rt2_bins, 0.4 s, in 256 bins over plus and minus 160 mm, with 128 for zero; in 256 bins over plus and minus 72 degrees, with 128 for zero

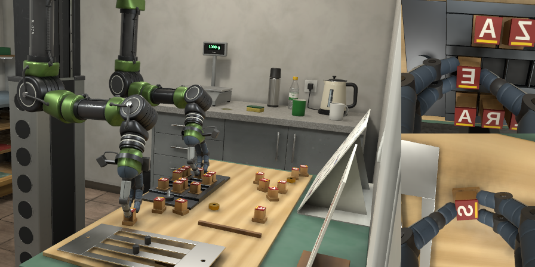R 409 -314 48, -1 3 -100, -27 96 4, 19, tips 0 -20 145, 12 17 146, -12 16 147. L 423 83 53, 19 4 -98, -3 -100 -5, 19, tips 0 19 145, 12 -18 146, -12 -17 147. Base. Camera 937 -1173 442, -37 91 -19, 92 39 5

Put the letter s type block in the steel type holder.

0 128 128 152 128 128 128 247 128 128 128 128 127 128 128 128 128 128 128 135 128 128 127 206 128 139 131 128 119 131 128 117 131 128 128 128
